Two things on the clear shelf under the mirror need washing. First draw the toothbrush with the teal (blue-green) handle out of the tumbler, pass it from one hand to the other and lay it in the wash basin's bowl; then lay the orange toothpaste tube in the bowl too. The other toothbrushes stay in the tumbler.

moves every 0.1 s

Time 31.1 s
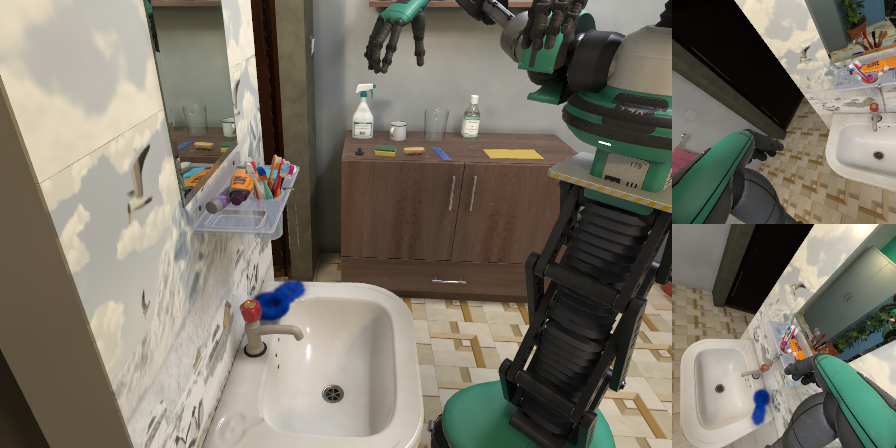C529 R537533487500600500424500435096t515488623i521606624m504606625r487607622l472604602e597506574 L581515426501600500577499564096t515512623i521394624m504394625r487393622l472396602e661486383

hold
Rm500498500
Ri498500500m500481499r500489501l500498501
Ri496500500m500456485r500458494l502476507
Ri495500500m502445462r502437467l506446496
Rm502460457r503451448l507440468
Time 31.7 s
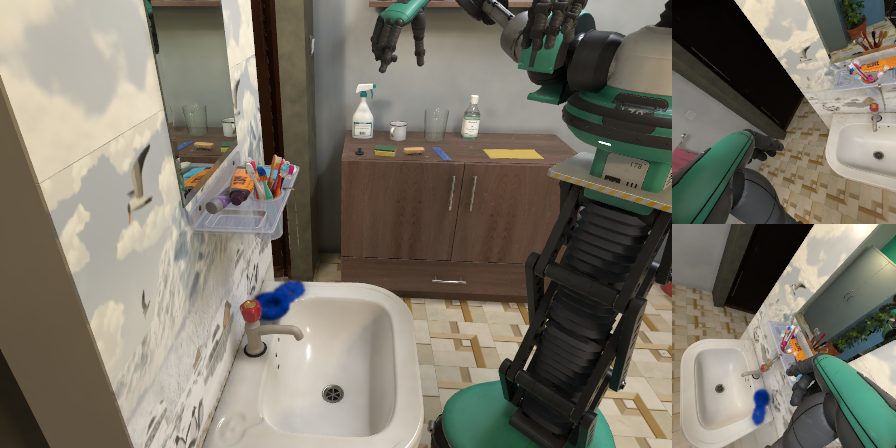C529 R537533487500600500424500435075t515488623i517605624m505552598r489549601l476561605e597506574 L581515426501600500577499564096t515512623i521394624m504394625r487393622l472396602e661486383

Ri498500500m502484470l505463455
Rl501490466
Rm500499494l500500486
Rm500500495r500500498l500502495
Rm500500497r500500496l500501497
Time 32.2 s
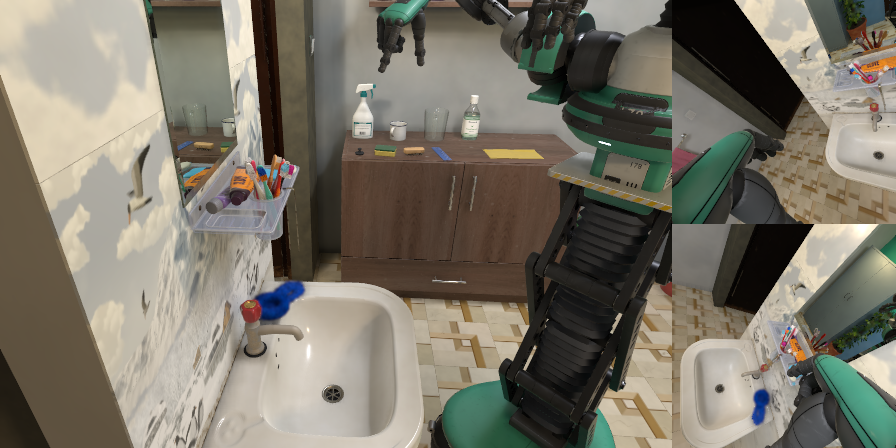C529 R537533487500600500424500435072t515488623i515605624m506544575r490540570l479539561e597506574 L581515426501600500577500564096t515512623i521394624m504394625r487393622l472396602e661486383

Li501500500r500511501l500502501
Li502500500m501500500r500542494l502524507
Li502500500m502500500r502563467l506554496
Lr503550448l507560468
Ll505537455
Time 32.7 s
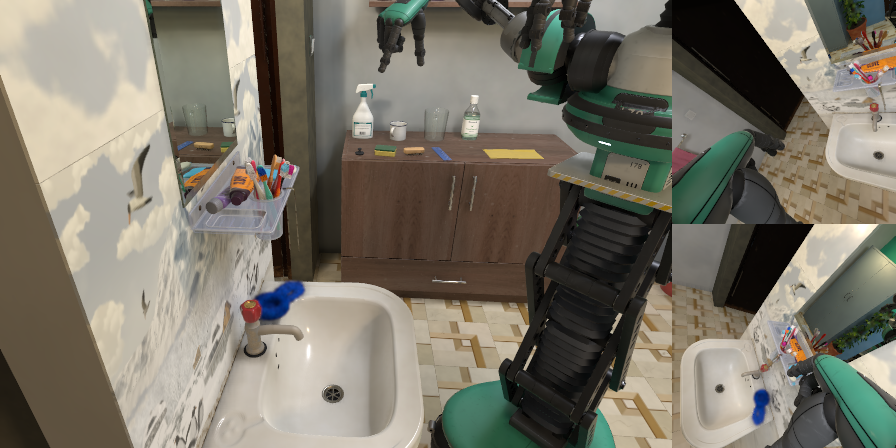C529 R537533487500600500424500435072t515488623i515606624m506544575r490540567l478539560e597506574 L581515426501600500577500564096t515512623i523394624m506394625r490460580l478459585e661486383

Ll501510466
Ll500500486
Lr500499495l500499494
hold
R497499499500498501500 Lr500500498
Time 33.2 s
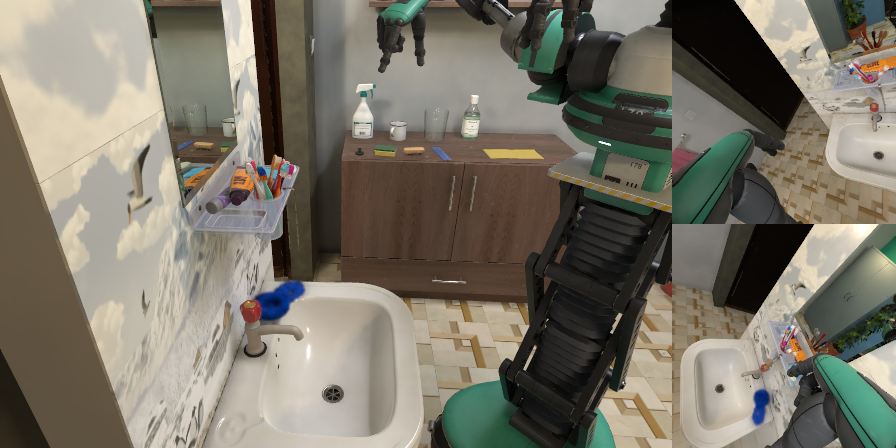C529 R537533487500600500424500434072t515488623i515606624m506544575r490540567l478539560e597506574 L581515426501600500577500564096t515512623i523394624m506394625r490460567l479461560e661486383

R492498499500495503500e491509500 Lr500500499
R486497498500491505500e485514499
R480497497501488507500e480519498
R474498495501485509500e475523495
R470500492501483510500e470528492
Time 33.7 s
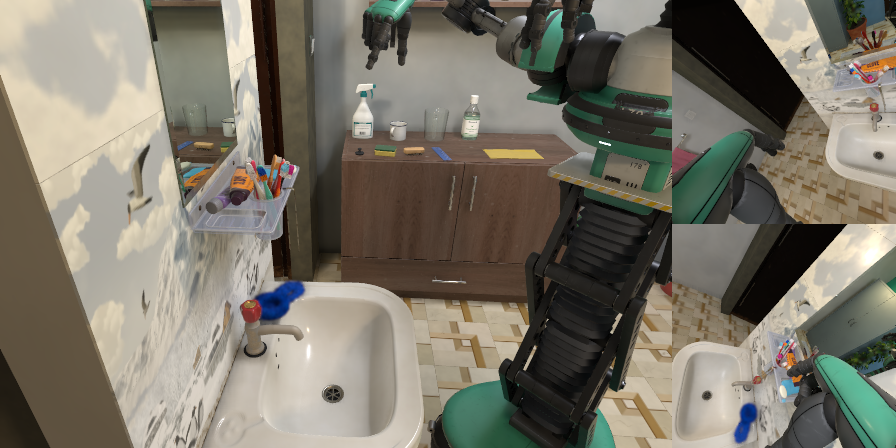C529 R528532485489599499439492421072t515488623i515606624m506544575r490540567l478539560e589513574 L581515426501600500577500564096t515512623i523394624m506394625r490460566l479461560e661486383

R466502489502481512500e467533489
R463504485503479514500e464534483
R461508481504478515500e463535477
R462511475505478515500e464535472
R463514470506477516500e465534467
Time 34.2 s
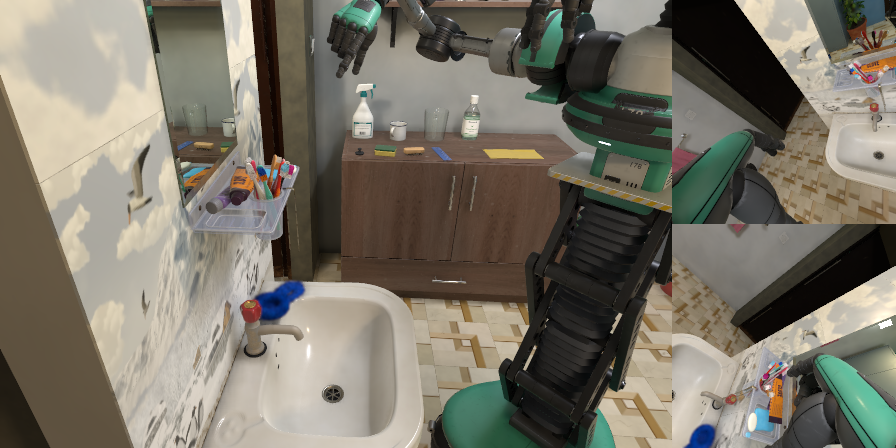C529 R508535476466594497475488404072t515488623i515606624m506544575r490540567l478539560e571530564 L581515426501600500577500564096t515512623i523394624m506394625r490460566l479461560e661486383

R466515465506477517500e468531462
R470516460507477517500e472529459
R475517456508478516500
R480516454508479516500
R486514455507480515500
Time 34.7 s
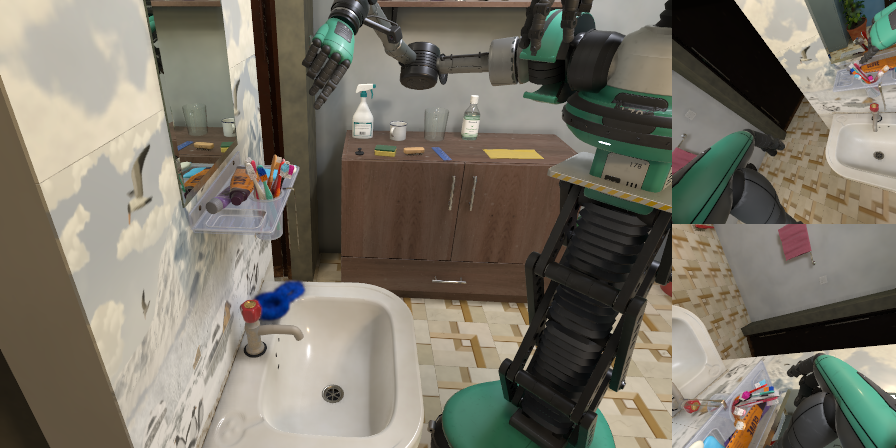C529 R493543455444582491515499401072t515488623i515606624m506544575r490540567l478539560e556544542 L581515426501600500577500564096t515512623i523394624m506394625r490460566l479461560e661486383

R491513458507482514500e488514462
R494511462506485512500e491512465
R497508468505487509500e494509470
R499505476504490507500e496505478
R500503485503494505500
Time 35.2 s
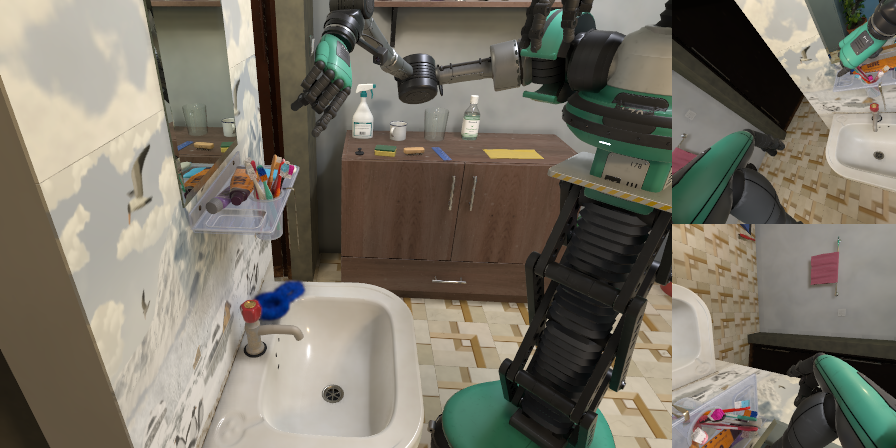C529 R490547438434573484537513408072t515488623i515606624m506544575r490540567l478539560e552549526 L581515426501600500577500564096t515512623i523394624m506394625r490460566l479461560e661486383

R501502493
R500500498500499501500
hold
hold
hold
R500500500t500503501i500497501 L498502498502500500500t500497501i500506501m500503500
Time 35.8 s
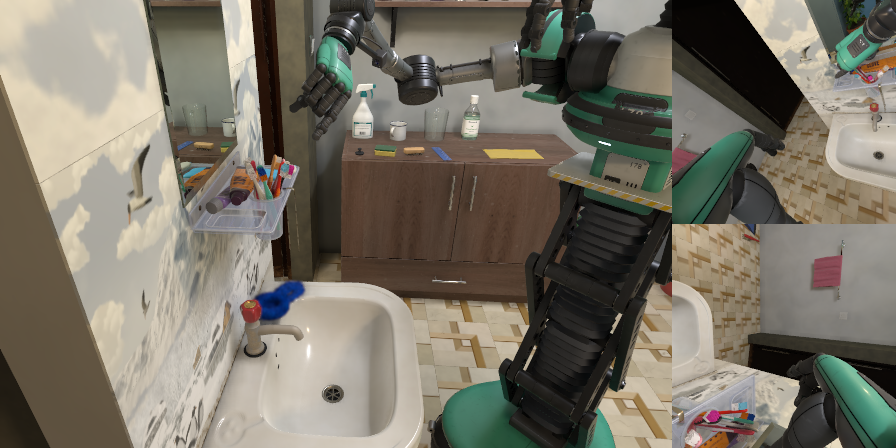C529 R490547437433572483538514409072t515488623i515606624m506544575r490540567l478539560e552549524 L581515426501600500577500564096t515512623i523394624m506394625r490460566l479461560e661486383

R499501500t500509502i500492502 L494504497505501501500t500491501i500512501m500509500
R498503500t500511501i500489501 L488508494509502502500t500488501i501514501m500512500
R497505499t500512500i500487500 L484512492512503502500t500488500i501512500m500512500
R496506499t500510500i500489500 L480516490515503502500t500489500i500511500m500512500
R495507498t500511500i500488500 L478517490516503503500t500487500i500511500m500512500
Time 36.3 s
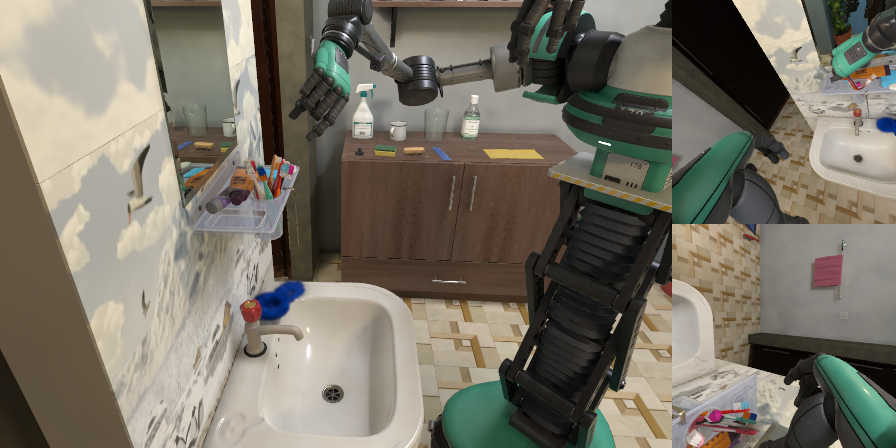C529 R489549437433573483538514409048t515503624i515589625m506544575r490540567l478539560e552550524 L574520424499599516579491561070t515497624i524414626m506410625r490460566l479461560e660493378

R494508498t500513500i500487500 L477518490517503503500t500486500i500511500m500512500
R493509499t500511500i500488500 L477517490517503503500t500488500i500512500m500512500
R493510500t500510500i500488500 L477518489517503503500t500490500i500512500m500512500
R493511499t500509500i500495500 L477518490517503503500t500491500i500506500m500511500e497525488
R492512498t500509500i500495500 L477518490517504503500t500492500i500504500m500505500
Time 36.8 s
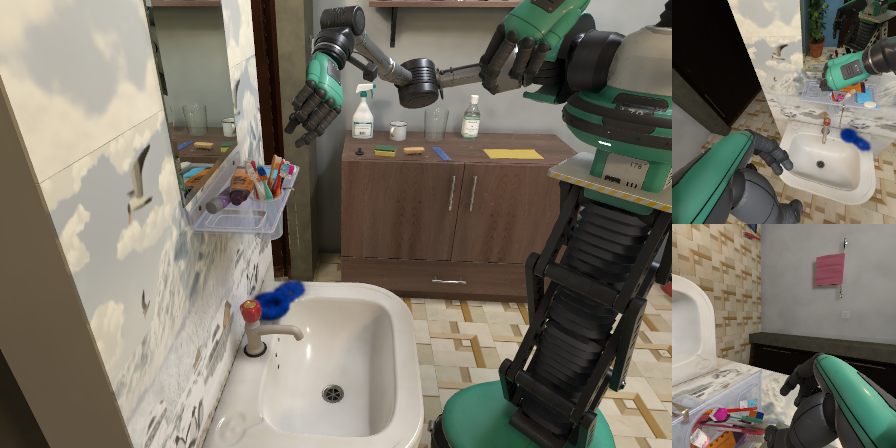C529 R486554436433573483538514409023t515519625i516571626m506544575r490540567l478539560e552551523 L562529420496590544583478552034t515479624i524431626m506429625r490460566l479461560e657507371

R491512498t500501499i500495499m500500499r500500499l501500499 L476518490517504503500t500497500m500503500
R492512498t501510497i501484496m500500497r500500498l501500498 L476519490517503503500t500501500i500502500
R493510498t500500499i499500500m501500500r500501500l501500500 L476519490517503503500t500496499i500503499m500504499r500500499l500500499
R493509499t500509499i500495499m500500499r500501499l500500499 L477518491517503503500t500498500i500500499m501501500r500499500l501500500
R493509500t499497502i499506502m500500502r500500501l500500501 L477519491517503503500i500499500
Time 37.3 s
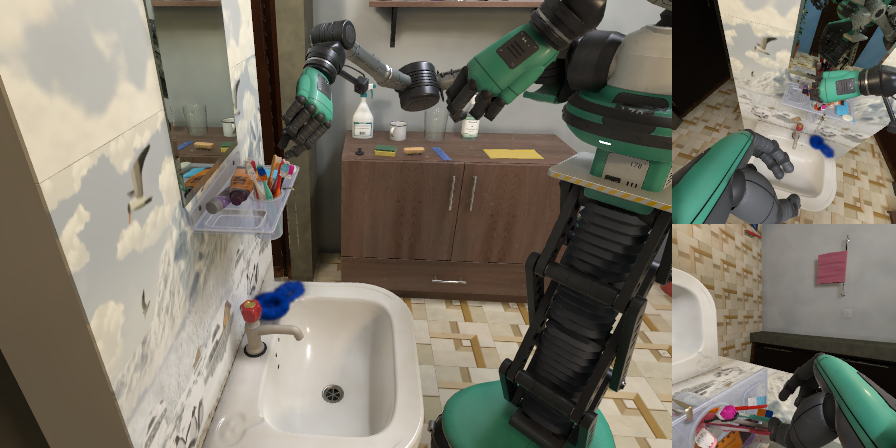C529 R481559435433573483538513408012t516527623i515564624m507544573r490540566l479539559e552553521 L550538416496572569587468538024t515473624i524434625m506434625r490460566l479461559e653521368

R494508499t500501500i500499500m499500501 L477519490517503503500
R495507499t500497501i500505501m500500501 L476519490517503503500
R496505499 L476519490517503503500
R497505499 L476519491517503503500
R497504499 L478518491516503503500
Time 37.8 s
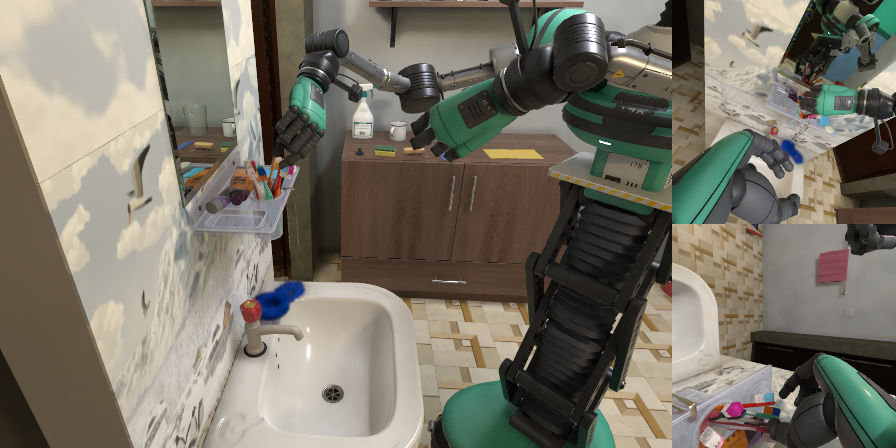C529 R479563435433573483538513408014t515526624i516568625m506544574r490540566l479539560e552554520 L538547412498549587590463522026t515474624i524433625m507433625r490459566l479461560e645535373

R498503500 L480516492514502503500
R498502500 L485511495511501502500
L491507497507501502500
L496503499
L499501499501500500500
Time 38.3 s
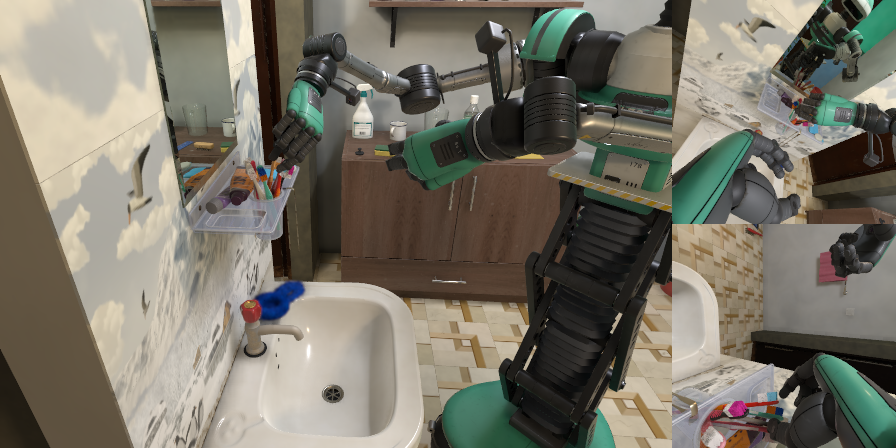C529 R478564434433573483538513408015t515526624i516568625m506544574r490540566l479539560e552554519 L532552410500534594592463513026t515474624i524433625m507433625r490459566l479461560e638541381

hold
hold
L500500500
R499501500
R498502499
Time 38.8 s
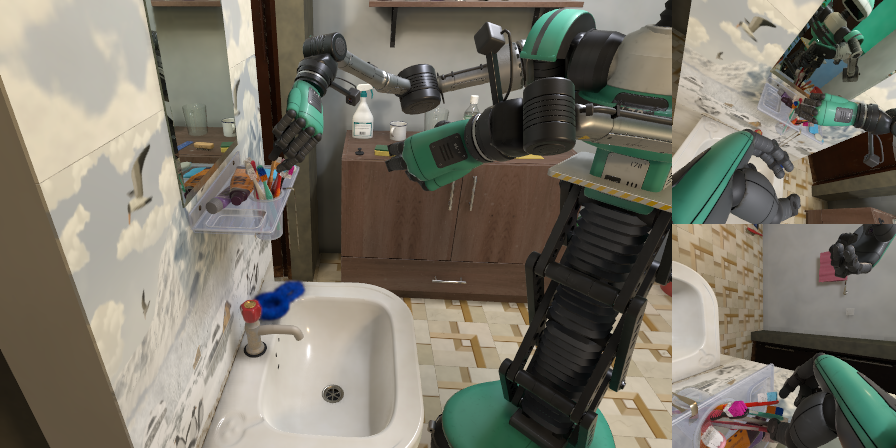C529 R478564434433573483538513408015t515526624i516568625m506544574r490540566l479539560e552554519 L532552410500533594592463513026t515474624i524433625m507433625r490459566l479461560e638541381

R495503498
R492504496
R490506495
R489507495500501500500
R490506496
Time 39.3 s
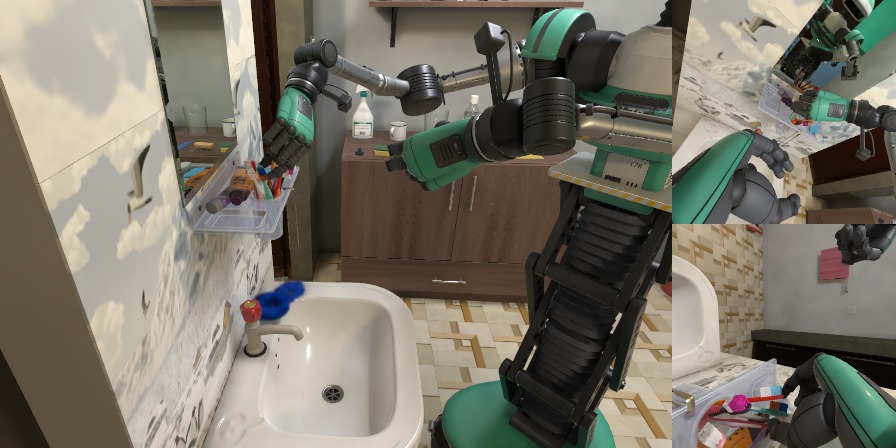C529 R473567432433573483537513408015t515526624i516568625m506544574r490540566l479539560e552553515 L532552410500534594592462514026t515474624i524433625m507433625r490459566l479461560e638541381

R493504497
R496501498
hold
R500500500
hold
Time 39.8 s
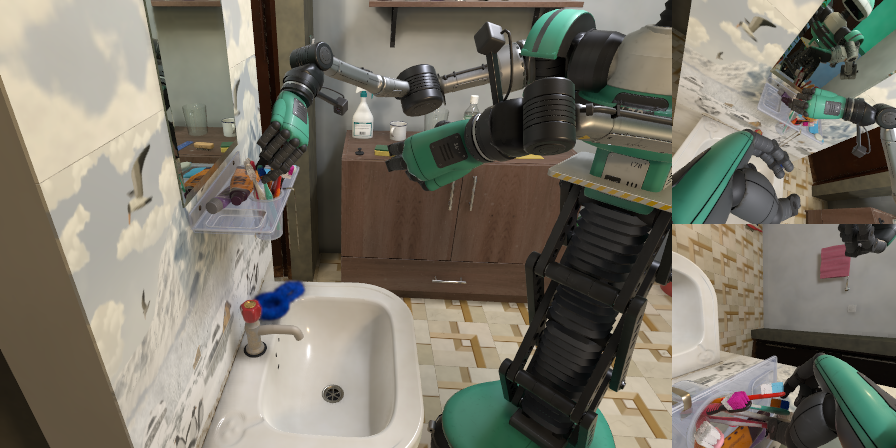C529 R471568432433573484537513408015t515526624i516568625m506544574r490540566l479539560e552553513 L532552410500534594592463514026t515474624i524433625m507433625r490459566l479461560e638541381

hold
Rt500504500i500498500
Rt500506500i500496500
Rt500506500
Rt499500500i500496500
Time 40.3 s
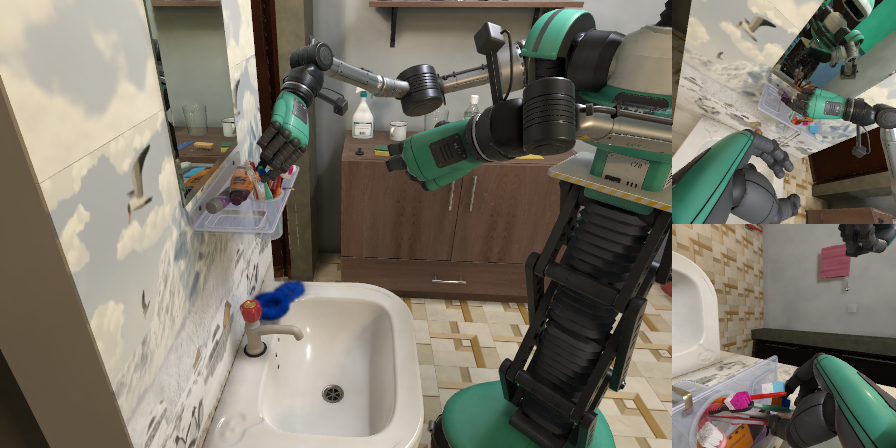C529 R471568432433573484537513408008t516531625i516565625m506544574r490540566l479539560e552553513 L532552410500534594592463514026t515474624i524433625m507433625r490459566l479461560e638541381

Ri500496500
Ri500495500
Ri500495500
Ri500495500
Ri500494500
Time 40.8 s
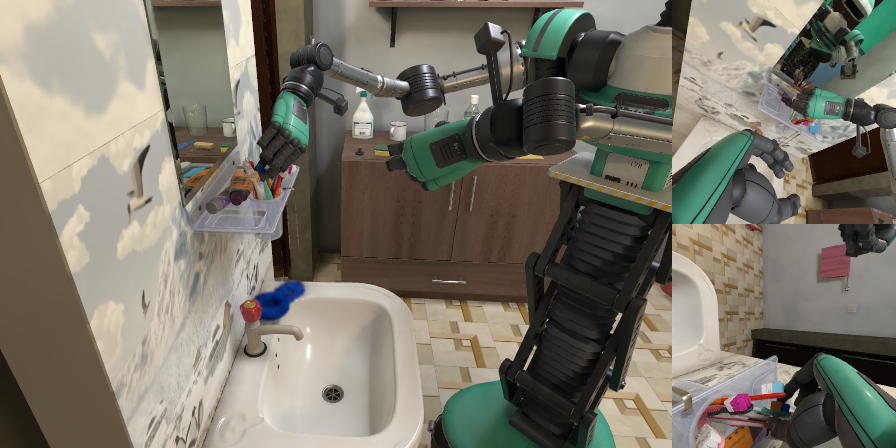C529 R471568432433573484537513408008t515528625i516558626m506544574r490540566l479539560e552553513 L532552410500534594592462514026t515474624i524433625m507433625r490459566l479461560e638541381

Ri501494500
Rt500503499i500497499
Rt501509498i501494497m500500499r500500499l500500499
Rt501514496i502490495m500500497r500500497l500500497
Rt501516496i502486495
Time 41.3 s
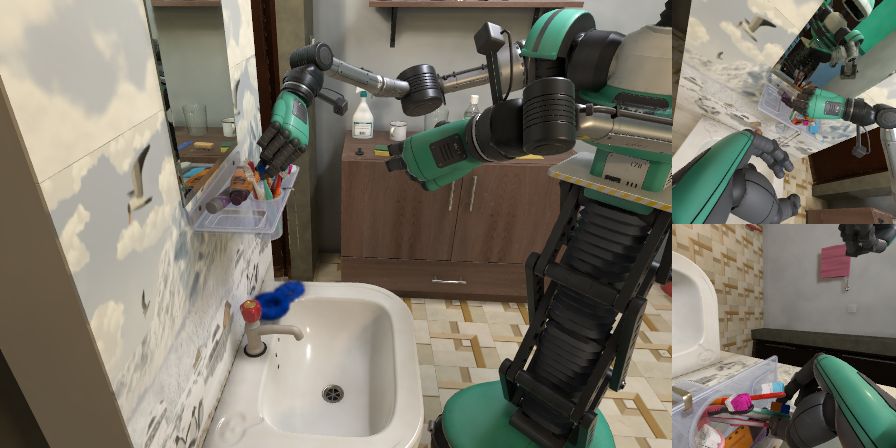C529 R471568432433573484537513408004t515530624i516556625m506544572r490540564l479539558e552553513 L532552410500534594592462514026t515474624i524433625m507433625r490459566l479461560e638541381

Rm500500497r500500497l501500497
Rm500500497r500500497
Rm500500497r500500497l501501498
Rm500500497r500500497l500500498
hold
Rm500500497r500500497l500500498
R500498500
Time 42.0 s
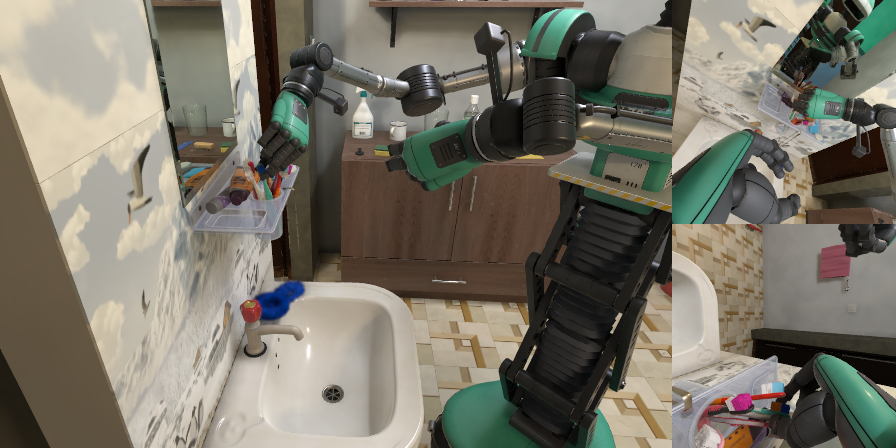C529 R471568432433573484537513408004t515531624i516556626m507544567r491540559l479540554e552553513 L532552410500534594592463514026t515474624i524433625m507433625r490459566l479461560e638541381

R500495498m500500497r499501498l500501498
R499488496
R498481493
R497472491m500501498r500501499l500501499
R497466487
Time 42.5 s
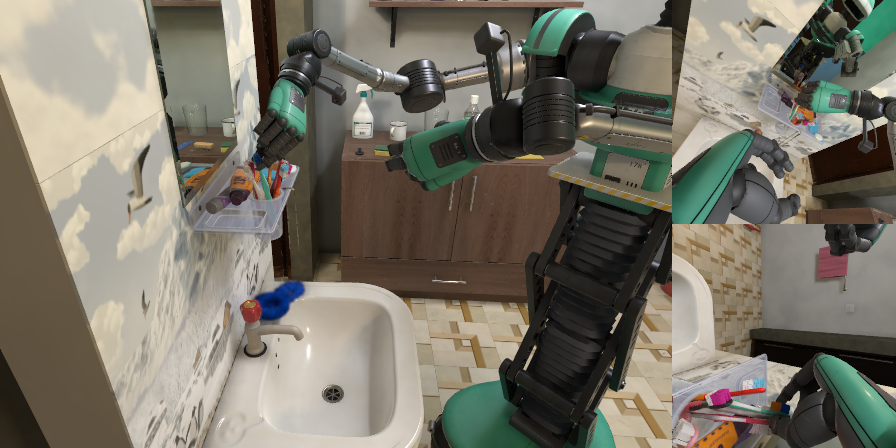C529 R470561429433573483537513408004t515531624i516556626m507544563r490541557l478541552e551549508 L531552410500534594592462514026t515474624i524433625m507433625r490459566l479461560e638541381

R496460486
R496457484i503486494r500502499
R497454485
R501452485
R507453488
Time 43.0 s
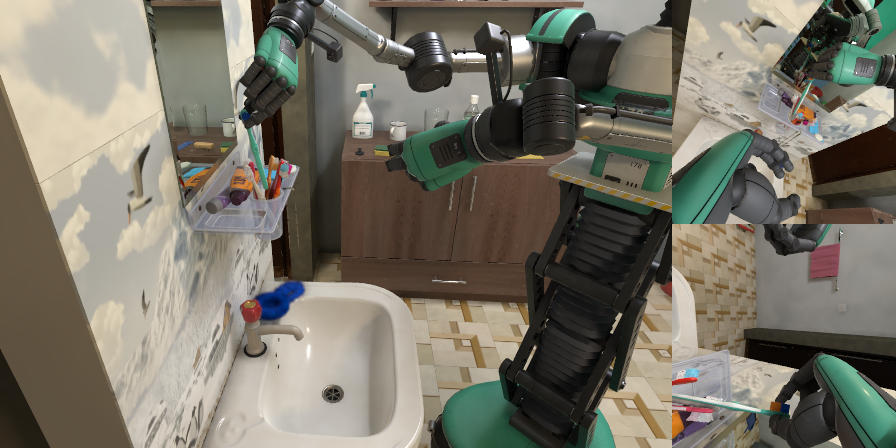C529 R469540422434573483538513408004t515531624i517555625m507545562r490543556l478542551e551533495 L531552410500534594592462513026t515474624i524433625m507433625r490459566l479461560e638541381

R514456491498498500500
R519466495496495499500
R521480500493491498500
R522494505490488497500
R522503508489486496500t502514496
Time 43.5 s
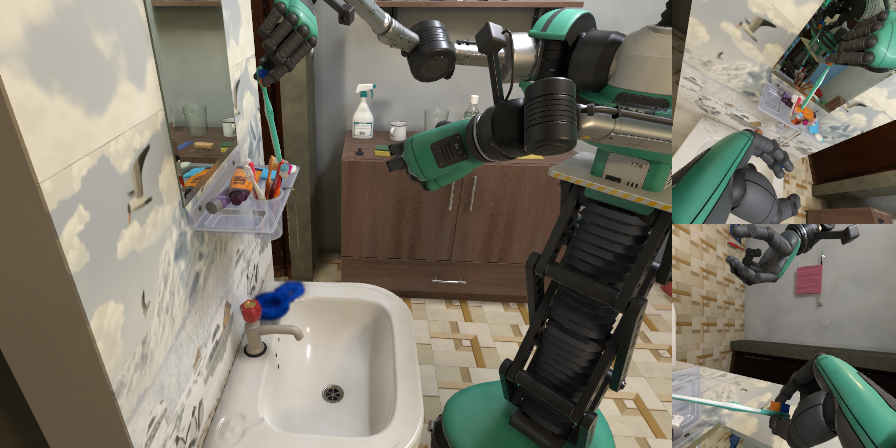C529 R479526419438572470548504412004t515531624i518555625m507545562r490543556l478542551e551531496 L532552410500533594592463513026t515474624i524433625m507433625r490459566l479461560e638541381

R522507509488484495500
R523508509487484495500
R523508508487484495500e499524521
R523508508487484495500e500522517
R522508508487483495500
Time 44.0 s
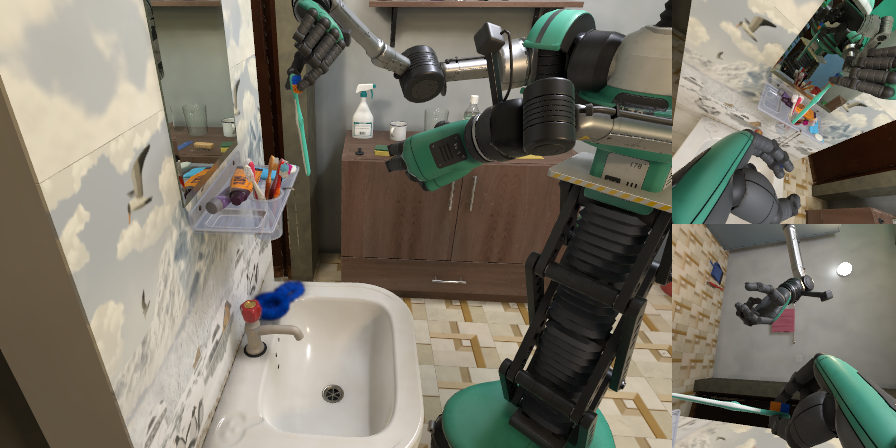C529 R490529423455566440569483429004t515531624i518555625m507545562r490543556l478542551e550544507 L532552410500534594592462514026t515474624i524433625m507433625r490459566l479461560e638541381

R522508508487483496500
R522509508488484496500t503514496i501487495
R522509508488484495500
R522509507488484495500
R522508507487483495500
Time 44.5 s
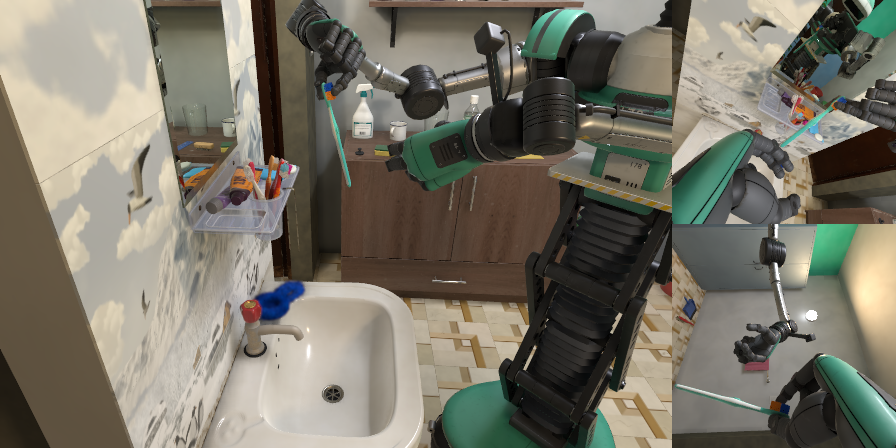C529 R502532426478553418583466456005t516531624i517555625m507545562r490543556l478542551e552554509 L532552410500534594592462514026t515474624i524433625m507433625r490459566l479461560e638541381

R522508506487483496500
R522508506487484495500
R522509506488484495500
R522509506488484495500
R522509506488484496500
